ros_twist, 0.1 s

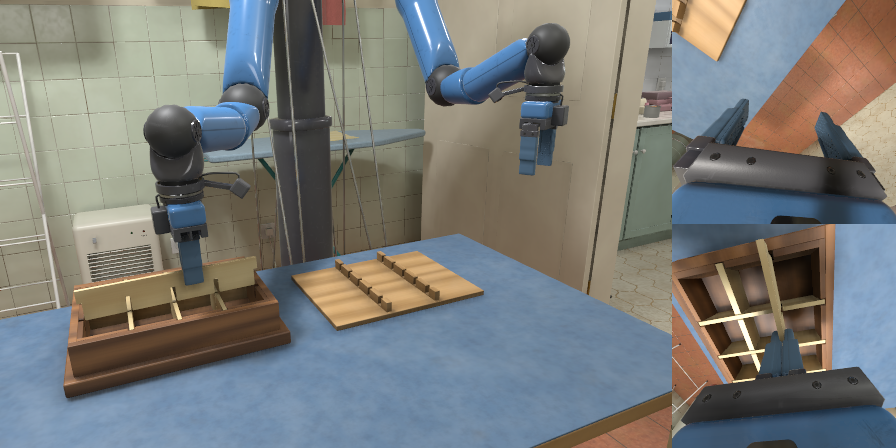R 425 -550 931, 0 1 -100, 98 -21 0, 5. L 575 111 1037, 0 0 -100, -28 96 0, 94. Camera 1163 -796 1252, -77 55 -31, 59 81 -3

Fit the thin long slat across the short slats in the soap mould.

right_twist: {linear: {x: 0.003, y: 0.001, z: -0.052}, angular: {x: 0.00, y: 0.00, z: 0.00}}
right_gripper: {position: 0.000}
left_twist: {linear: {x: 0.000, y: 0.000, z: 0.000}, angular: {x: 0.00, y: 0.00, z: 0.00}}
left_gripper: {position: 0.094}
